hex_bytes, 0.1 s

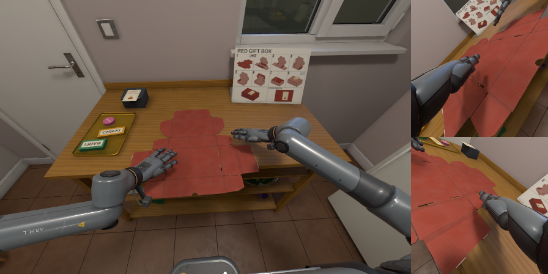R 185 529 418, -18 98 -6, -53 -4 85, 28, tips 58 103 74, 33 143 97, 6 153 101, -22 145 97. L -168 532 291, 8 98 17, -36 19 -91, 26, tips 58 -103 74, 33 -143 96, 6 -149 106, -22 -144 97. Base. Head -4 47. Camera 1405, 0 73 68, 100 0 0

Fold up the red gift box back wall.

79082181B7C683072BB3B80080080080080080080080080080080080087F7FA8738A882F89EB8B800800800800800800800800800800800800800800800800800
